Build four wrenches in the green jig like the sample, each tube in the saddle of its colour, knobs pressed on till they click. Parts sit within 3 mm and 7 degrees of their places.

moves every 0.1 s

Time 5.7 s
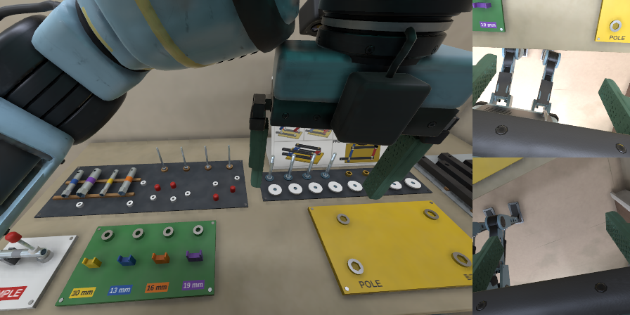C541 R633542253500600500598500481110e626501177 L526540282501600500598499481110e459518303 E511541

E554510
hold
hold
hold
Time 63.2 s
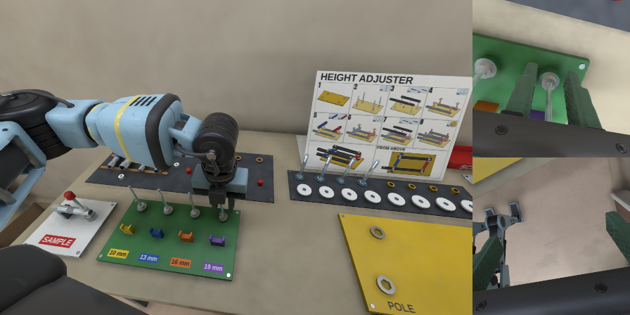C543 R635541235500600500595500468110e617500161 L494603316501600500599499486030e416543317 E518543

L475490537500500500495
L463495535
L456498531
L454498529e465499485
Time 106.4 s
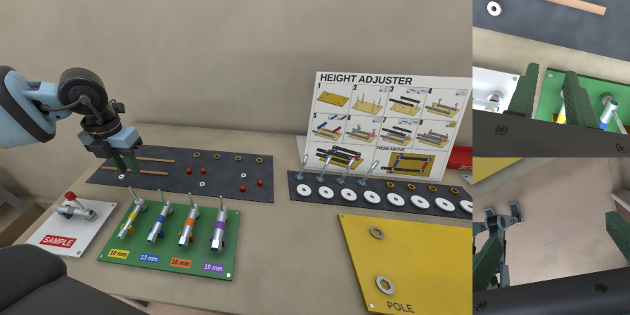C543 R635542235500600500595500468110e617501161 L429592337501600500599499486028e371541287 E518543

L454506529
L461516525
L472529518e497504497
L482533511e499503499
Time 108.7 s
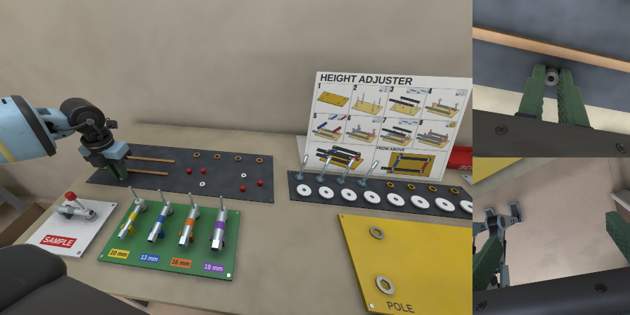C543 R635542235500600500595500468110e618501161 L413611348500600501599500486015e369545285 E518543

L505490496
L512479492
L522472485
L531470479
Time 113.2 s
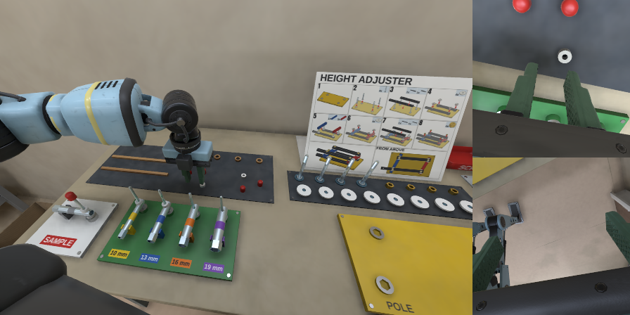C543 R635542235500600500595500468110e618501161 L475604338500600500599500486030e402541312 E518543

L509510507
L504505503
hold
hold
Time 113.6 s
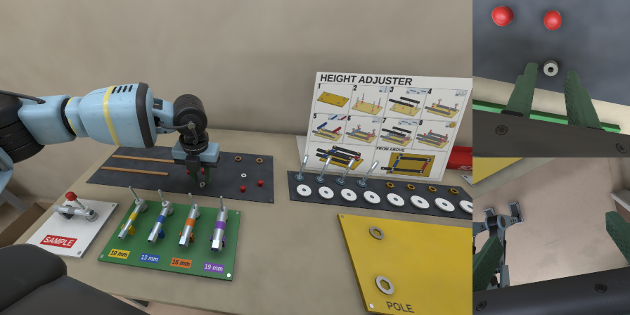C543 R635542235500600500595500468110e618501161 L478607340500600500599500486030e405542313 E518543

L500506500
L500512500
L499512500
L500508500
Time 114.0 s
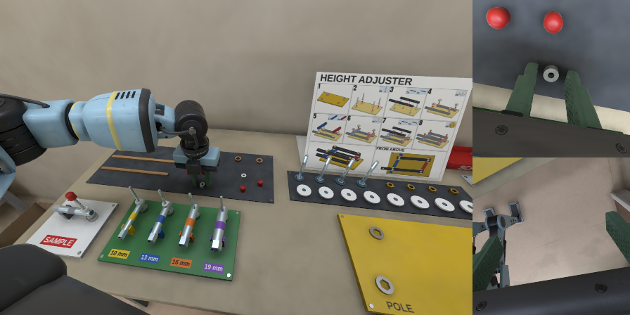C543 R635542235500600500595500468110e618501161 L477611339500600500599500486030e405544313 E518543

L500504500
hold
hold
L500500500500500500470
hold
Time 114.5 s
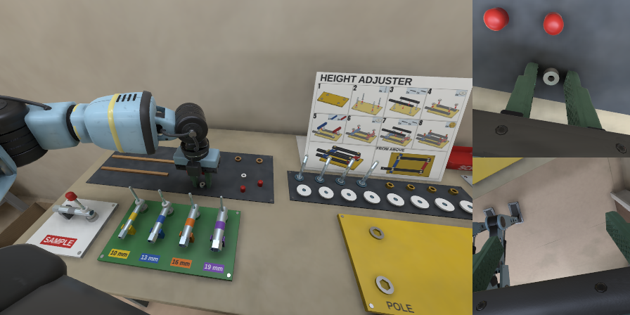C543 R635542235500600500595500468110e618501161 L477612340501600501599500486030e405544313 E518543

hold
hold
hold
hold
L500489496
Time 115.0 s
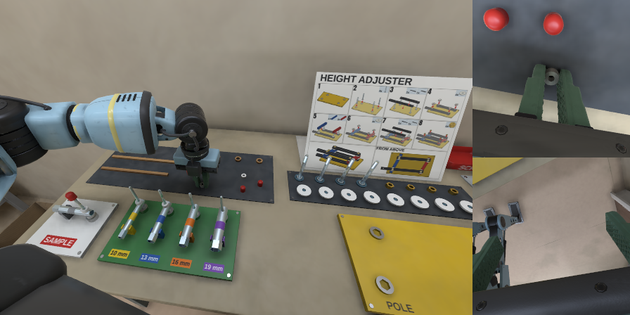C543 R635542235500600500595500468110e618501161 L477612340501600501599500486015e405544313 E518543

L500476491
L499466482
L499461472
L499458469e491480495
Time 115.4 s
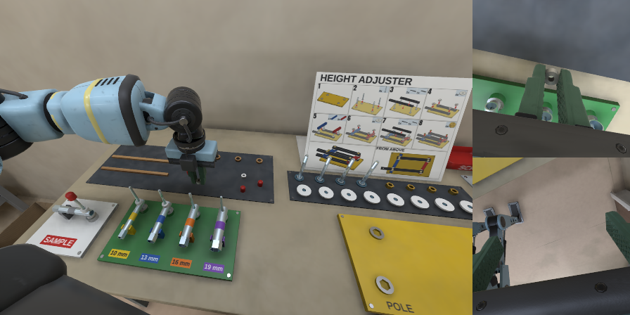C543 R635542235500600500595500468110e618501161 L477598332501600501599499486015e402539312 E518543

L499460468e493478494
L499468466
L499478466
L499493475
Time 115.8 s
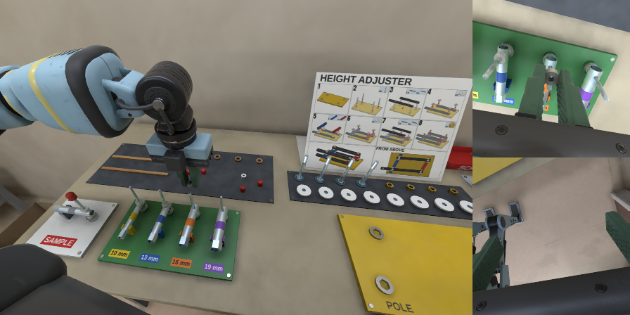C543 R635543235500600500595500468110e618501161 L476584317501600501599499486015e399532310 E518543

L500503486
L500505494
hold
hold
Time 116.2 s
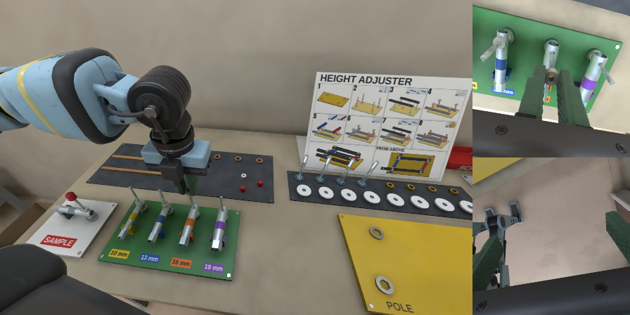C543 R635543235500600500595500468110e618501161 L476585313501600500599500486015e398532309 E518543

hold
L501502500
L501503500
L500504500
L500507500
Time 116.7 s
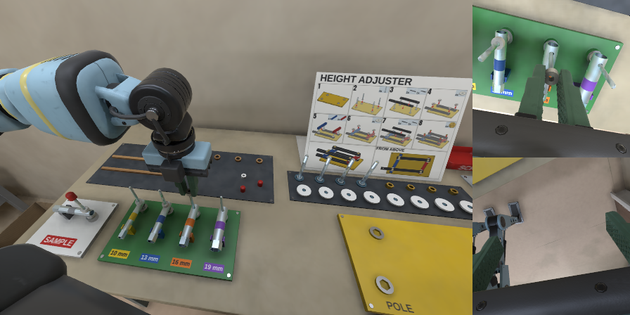C543 R635543235500600500595500468110e618501161 L477586313501600500599500486015e399533310 E518543

L500516500
L500524500
L499527500
L499525500e500510501
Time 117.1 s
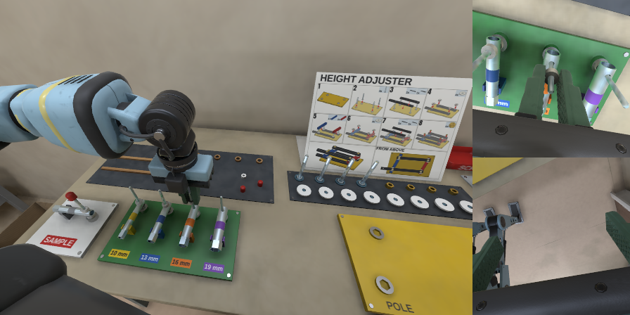C543 R635543235500600500595500468110e618501161 L476595313501600500599499486015e399537310 E518543

L500518500e501505501
L500509500
hold
L500501500
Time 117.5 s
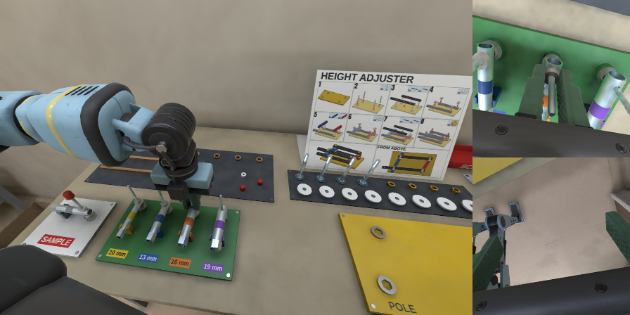C543 R635541235500600500595500468110e617500161 L476599313501600500599499486015e398537310 E518543

hold
hold
L500500500500500500516
hold
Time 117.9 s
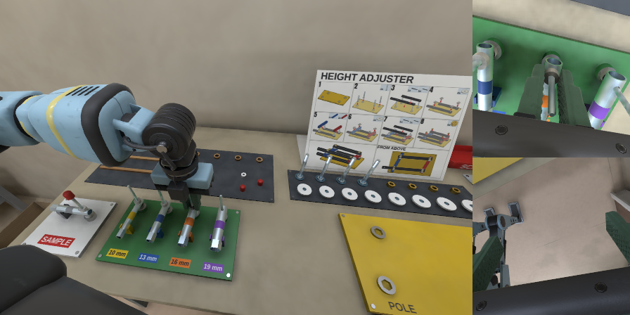C543 R635541235500600500595500468110e617500161 L476599313501600500599499486023e399537310 E518543

hold
hold
L500499502
L501493509
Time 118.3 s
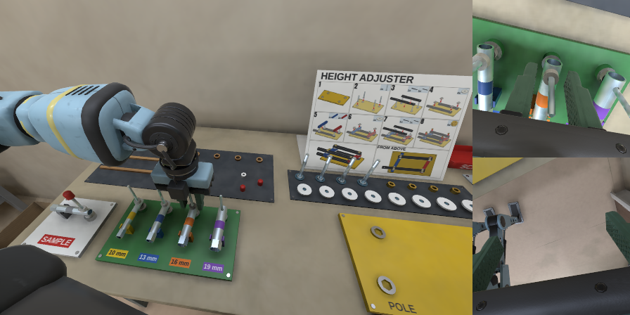C543 R635541235500600500595500468110e617500161 L476598314501600500599499486031e399537310 E518543

L504488518
L513490529
L522497538500500500497
L530505538
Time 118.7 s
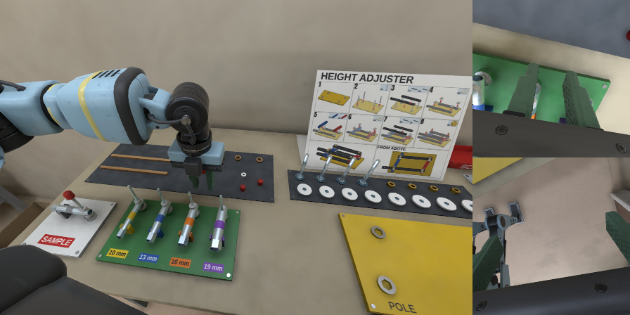C543 R635541235500600500595500468110e617500161 L484595327501600500599499486028e405536313 E518543

L536511533e540501514
L539513531
L538513530
L536513528
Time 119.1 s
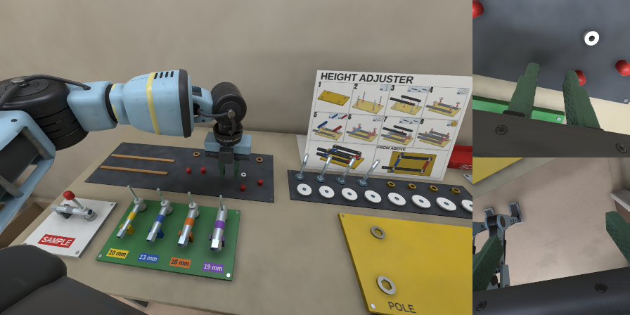C543 R635541235500600500595500468110e617500161 L500601341500600500599500486028e423539318 E518543

L532512525
L523510518
L513509510
L505505504
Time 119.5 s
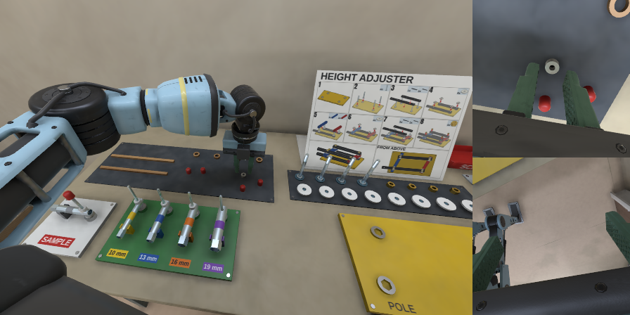C543 R635541235500600500595500468110e617500161 L509605347500600500599500486028e436542319 E518543

L501502501
hold
hold
L500507500
L500513500
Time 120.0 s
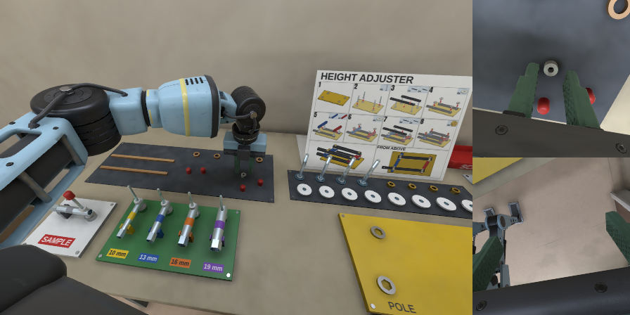C543 R635541235500600500595500468110e617500161 L509607348501600500599500486028e437543320 E518543

L500512500
L500507500
L500504500
hold
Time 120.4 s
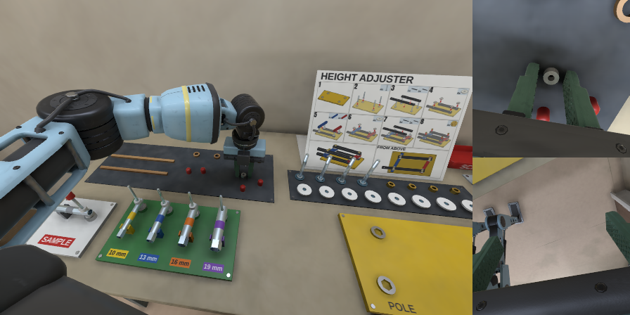C543 R635541235500600500595500468110e617500161 L509610348501600500599499486028e437545320 E518543

hold
L500500500500500500473
hold
hold
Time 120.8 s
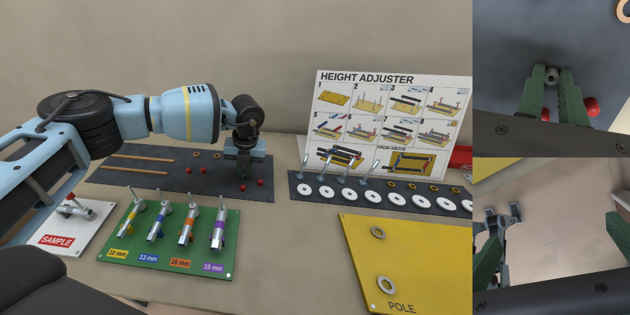C543 R635541235500600500595500468110e617500161 L509610348501600500599499486015e437545319 E518543

hold
hold
hold
L498490495
L496480489
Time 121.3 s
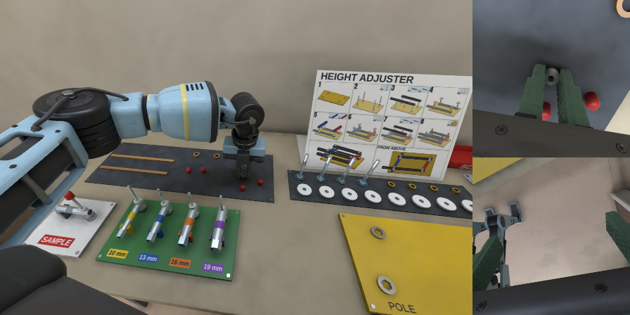C543 R635541235500600500595500468110e617500160 L508607346501600501599499486015e436544319 E518543

L491473478
L487471467
L485470462e475479496
L485470461
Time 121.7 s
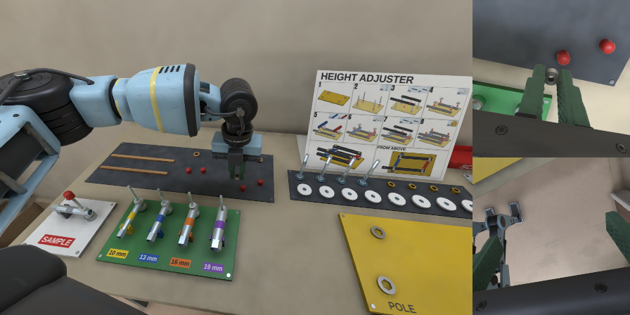C543 R635541235500600500595500468110e617500161 L503595332501600501599499486015e427536319 E518543

L485471462
L485472462
L486476463
L488483467
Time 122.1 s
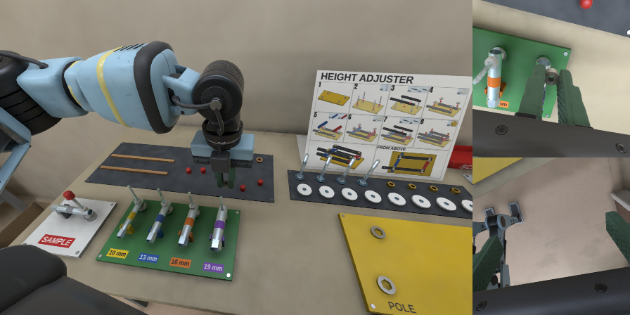C543 R635541235500600500595500468110e617500161 L496583316501600501599499486015e419530316 E518543

L491494476
L495503487
L498505495
hold
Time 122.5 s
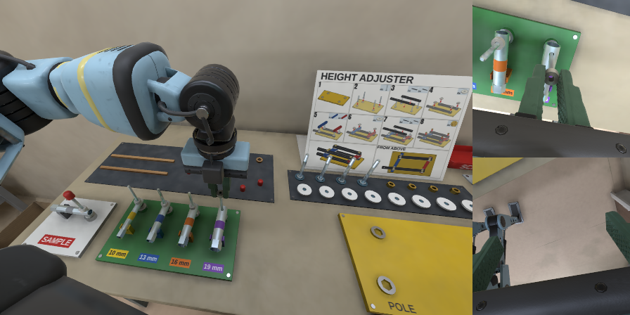C543 R635541235500600500595500468110e617500161 L494584310501600500599499486015e416530316 E518543

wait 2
L500501500
L500502500
L500504500
L500507500
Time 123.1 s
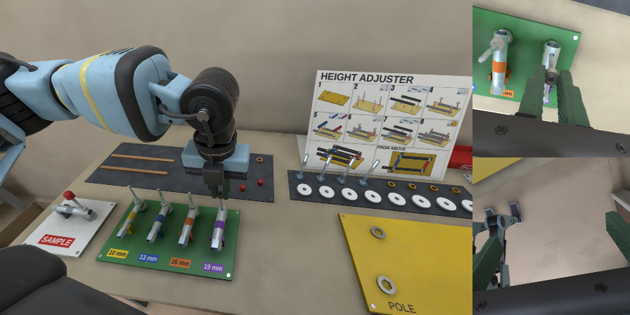C543 R635541235500600500595500468110e617500161 L494585310501600500599499486015e416530316 E518543

L500515500e500505501
L500522500e500506501
L500525500
L500524500
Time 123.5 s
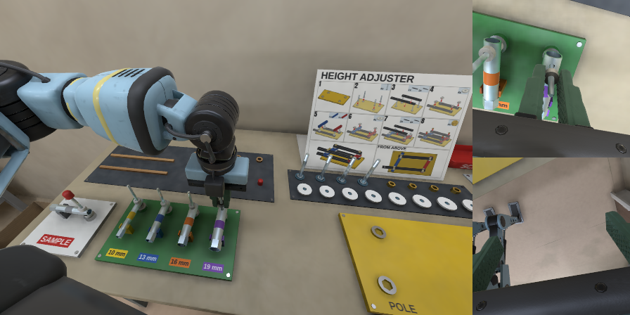C543 R635541235500600500595500468110e617500161 L494593310501600500599499486015e416533316 E518543

L500517500
L500510500
hold
hold
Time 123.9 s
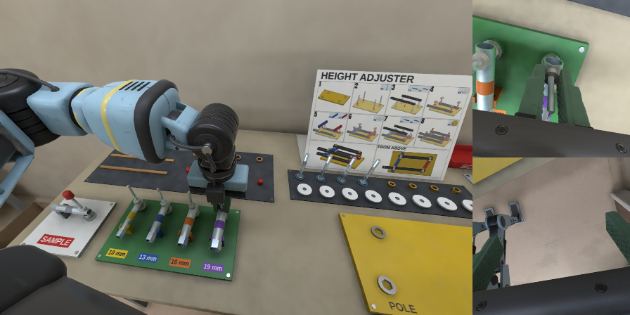C543 R635541235500600500595500468110e617500161 L494598310501600500599499486015e417536317 E518543

hold
L499500500500500500516
hold
L500500500
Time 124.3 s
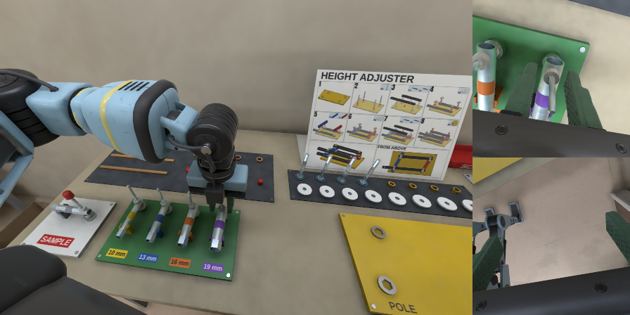C543 R635541235500600500595500468110e617500161 L494598310501600500599499486031e416536316 E518543

hold
L501496505
L503489515
L508490527
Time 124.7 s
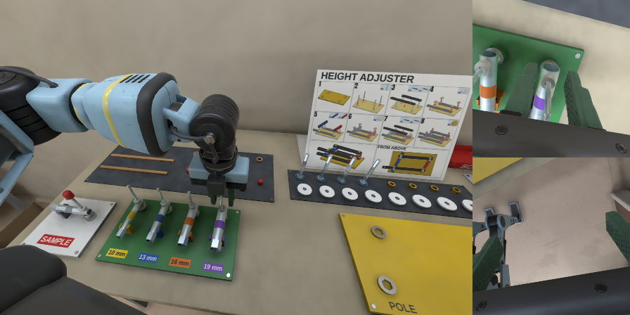C543 R635541235500600500595500468110e617500161 L495595315501600500599499486031e417535317 E518543

L516500537
L522512540500500500497
L525520536e528508505
L522520527
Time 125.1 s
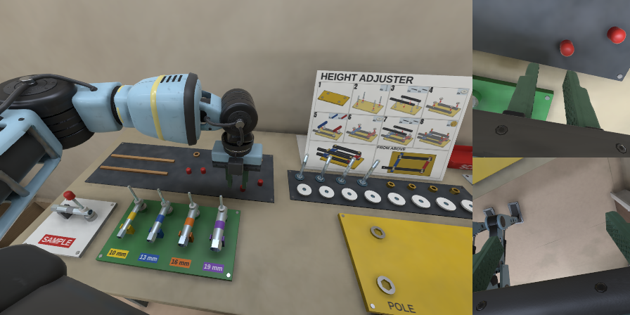C543 R635542235500600500595500468110e617501161 L505602331501600500599499486028e427539319 E518543

L515516516
L507512507
L503504503
hold
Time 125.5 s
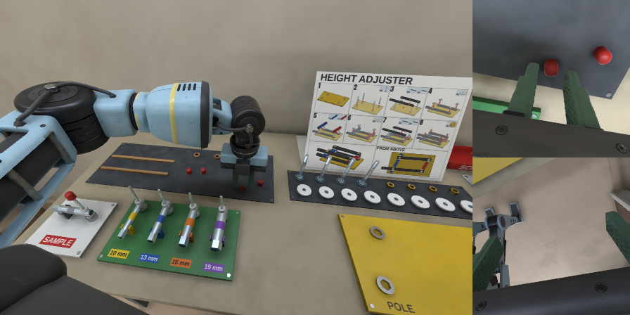C543 R635542235500600499595500468110e618500161 L508606334501600500599499486028e432541319 E518543

hold
L500508500
L500515500
L500514500
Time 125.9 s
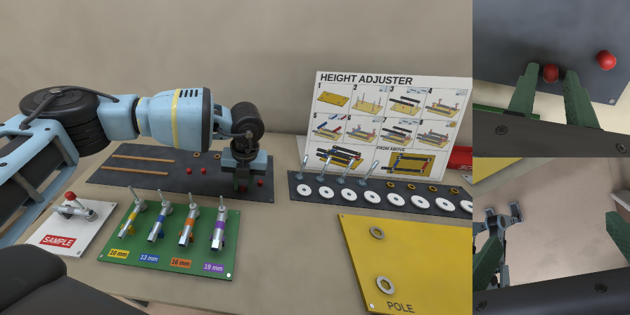C543 R635542235500600500595500468110e617500161 L508610334501600500599499486028e432543319 E518543

L500508500
L500504500
hold
hold
L499500500500500500472
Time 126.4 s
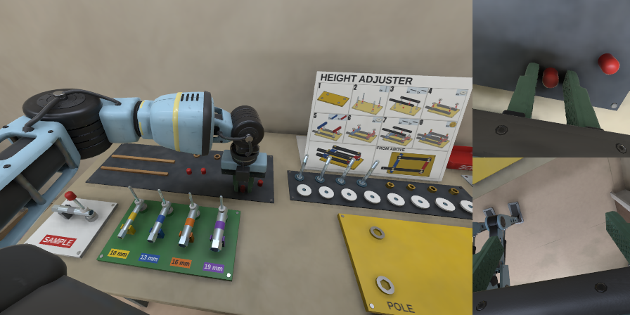C543 R635542235500600500595500468110e617500161 L508611334501600500599499486028e432544319 E518543

hold
L500500500
hold
hold
hold
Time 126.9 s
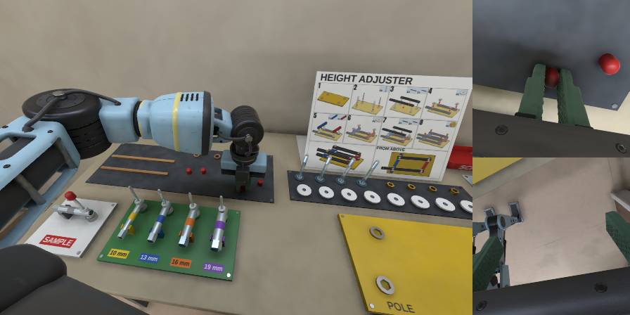C543 R635542235500600500595500468110e617500161 L508611334501600500599499486015e432544319 E518543

L495490498
L487480496
L473475494
L460474490
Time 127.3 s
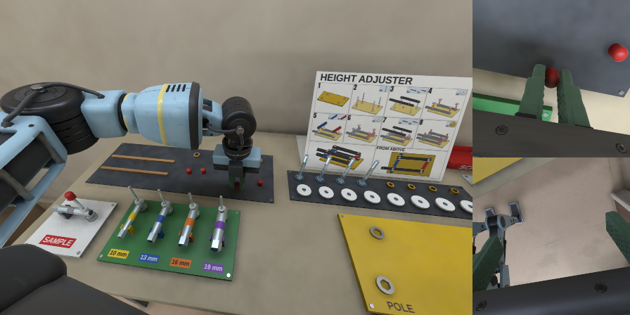C543 R635542235500600500595500468110e617500161 L501604333501600501599499486015e425541319 E518543

L455474489
L454474488
L454474488e455487483
Re500500500 L454474489e457488480
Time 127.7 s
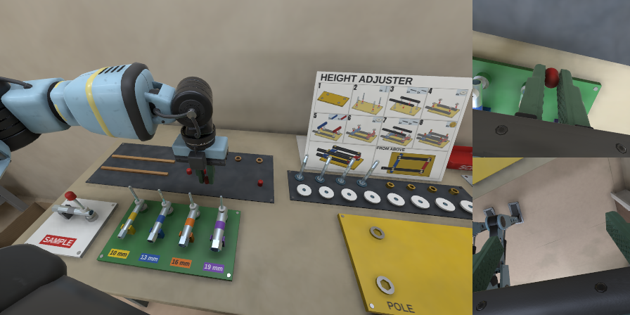C543 R635542235500600500595500468110e618501161 L481593328501600501599499486015e404536313 E518543

L454474488e458491477
L454476488e460495475
L451483488e459500471
L450491487e458504467
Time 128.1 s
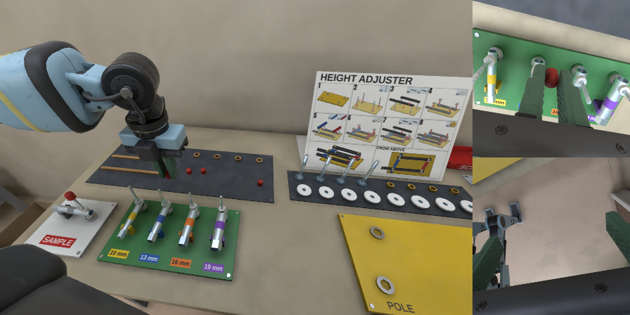C543 R635542235500600500595500468110e617500161 L460582323501600501599499486015e385533301 E518543

L452497488
L457501489
L470506492
L484508496
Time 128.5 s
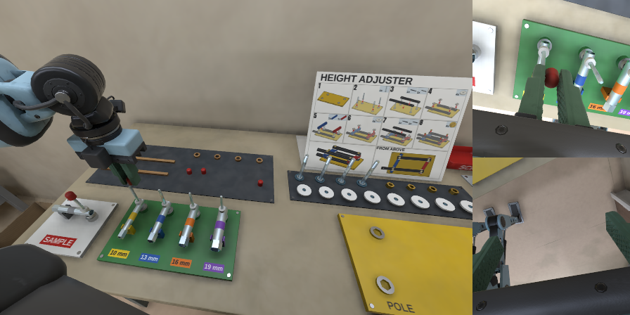C543 R635542235500600500595500468110e618501161 L442583319501600501599499486015e371537288 E518543

L494506499
hold
hold
hold
L500501500
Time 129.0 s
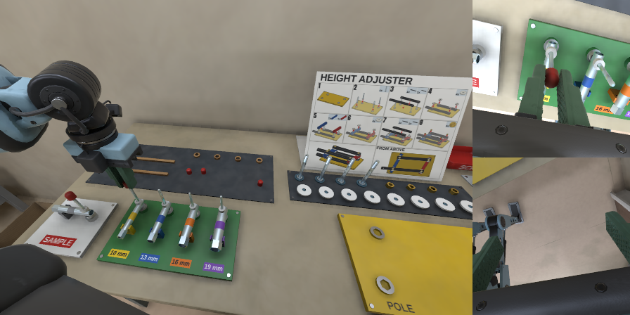C543 R635542235500600500595500468110e618501161 L441584318500600501599500486015e370538286 E518543

L500503500
L500504500
L500505500
L500507500
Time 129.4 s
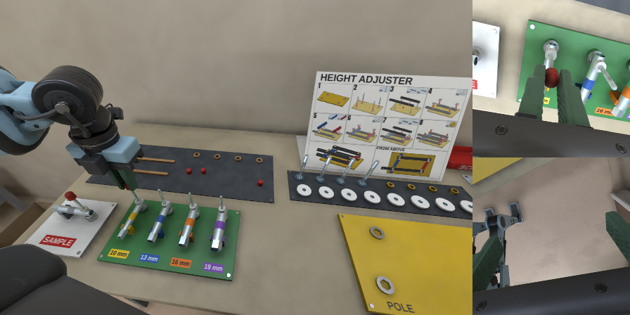C543 R635542235500600500595500468110e618501161 L441586318500600501599500486015e370539286 E518543

L500508500
L500508500
L500509500
hold
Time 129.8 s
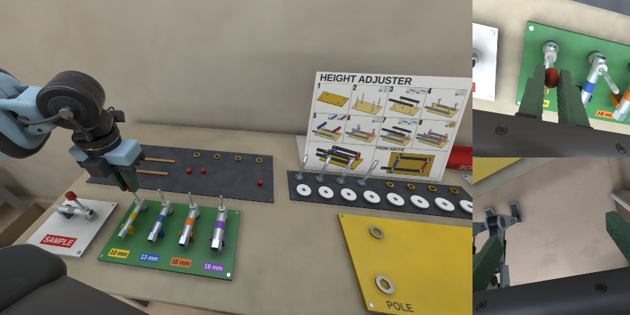C543 R635542235500600500595500468110e617501161 L441588319500600501599500486015e370539287 E518543

hold
L500503500
L500498500
L500497500
hold
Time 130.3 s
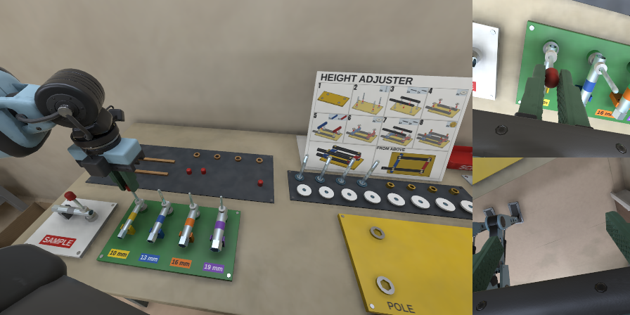C543 R635542235500600500595500468110e618501161 L441587318500600501599500486015e370539286 E518543

hold
hold
L500501500
L500502500500500500516
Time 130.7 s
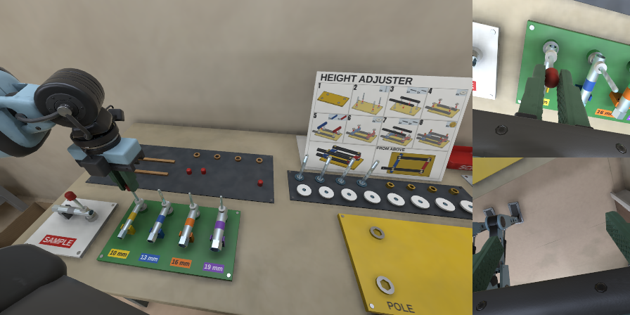C543 R635542235500600500595500468110e618501161 L441587318500600501599500486015e370539286 E518543

L500502500
hold
hold
hold
hold
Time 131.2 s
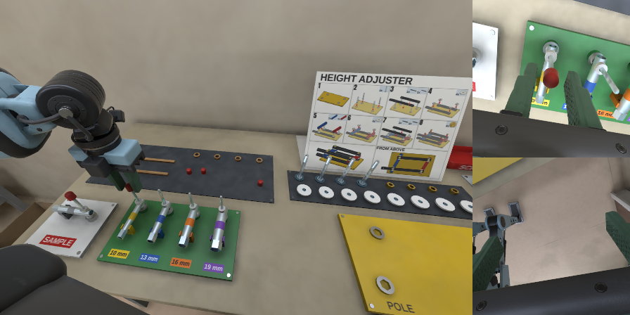C543 R635542235500600500595500468110e618501161 L441588318500600501599500486031e370539286 E518543

L501493509
L504488519
L510494530
L516504538500500500497e521494523
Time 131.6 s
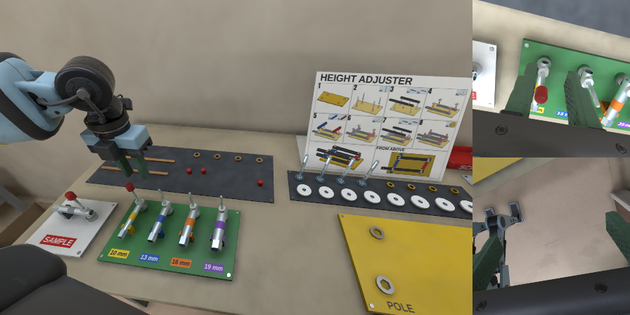C543 R635542235500600500595500468110e618501161 L444585329500600500599500486030e374538291 E518543

L523516537e527495527
L527524533
L528528531
L528528530
